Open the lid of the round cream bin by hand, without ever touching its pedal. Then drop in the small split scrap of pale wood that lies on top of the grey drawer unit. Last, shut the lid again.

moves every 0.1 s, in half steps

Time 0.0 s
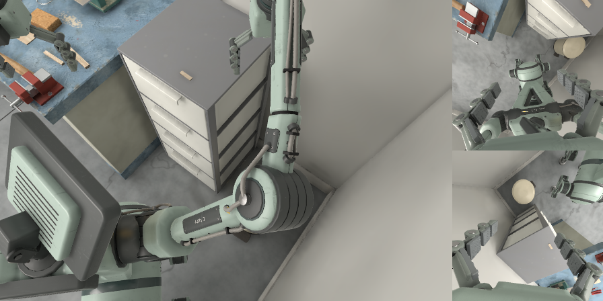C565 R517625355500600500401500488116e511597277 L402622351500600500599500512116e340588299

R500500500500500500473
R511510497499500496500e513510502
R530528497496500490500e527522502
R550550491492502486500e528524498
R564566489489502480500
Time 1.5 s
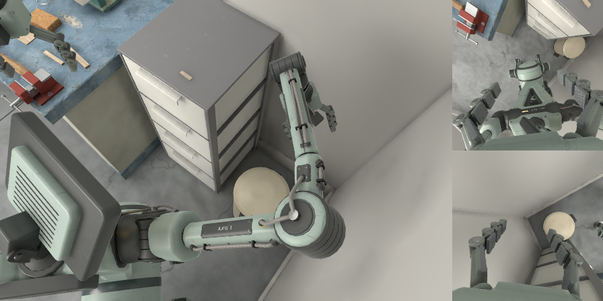C565 R556682343545588482411541480089e527613271 L402622351500600500599500512116e340588299

R522598474496492484500
R513598473496492487500
R506598472497492489500
R501598472499490490500
R494596473499490490500
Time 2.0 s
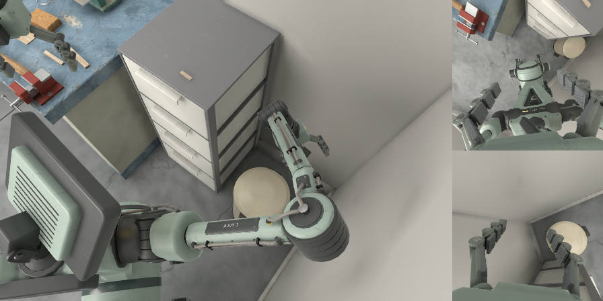C565 R558710336556581484419551471089e530618271 L402622351500600500599500512116e340588299

R488598470500490492500
R482598470502490493500
R475594471502488493500
R468592472502488493500
R464592471503488494500
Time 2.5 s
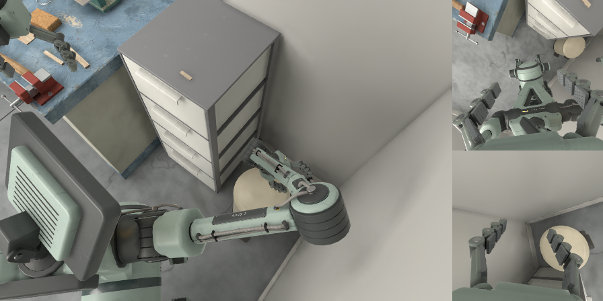C565 R552737328564576492427558464089e535627278 L402622351500600500599500512116e340588299

R460592469506486495500e522550540
R456588470507486496500e522558537
R451586472506486497500
R450586473507486499500
R447584473510484499500
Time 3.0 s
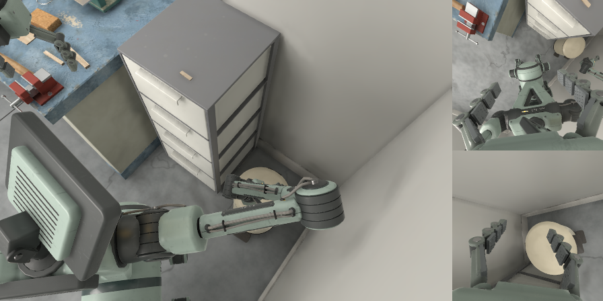C565 R539762319567574506434563458089e542647287 L402622351500600500599500512116e340588299

R444582473511484497500
R441580473511484497500
R440578474513484499500
R436578476514484500500
R434578477516482502500
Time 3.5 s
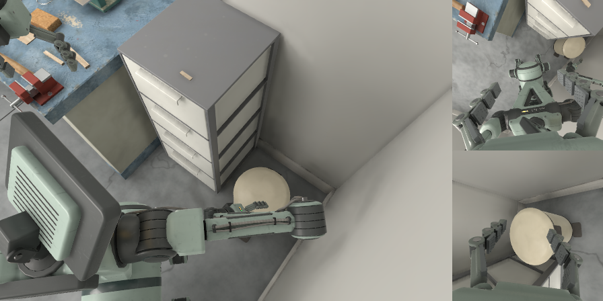C565 R522784312566571526442569457089e544680286 L402622351500600500599500512116e340588299

R438574478516482502500
R441570481516484502500
R452560487514488503500
R468546492511490503500
R483532497507494502500
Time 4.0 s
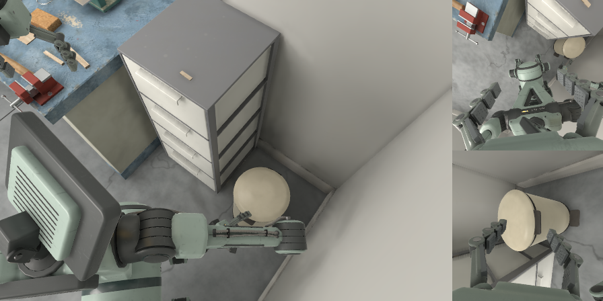C565 R509801308560567543446574460089e537703279 L402622351500600500599500512116e340588299

R493522501504496502500
R499512501
hold
hold
R501502501
R511512509
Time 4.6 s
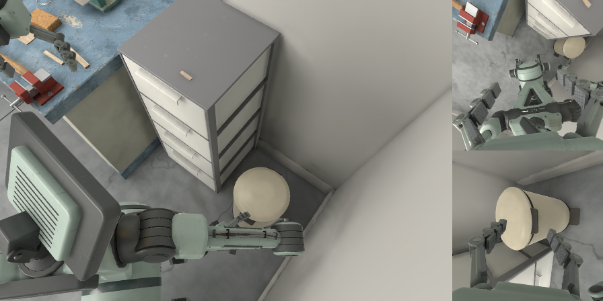C565 R509803308560567544447574460089e536706278 L402622351500600500599500512116e340588299

R521522516
R526526519
R526528522
R526530522500498500500
R528528521
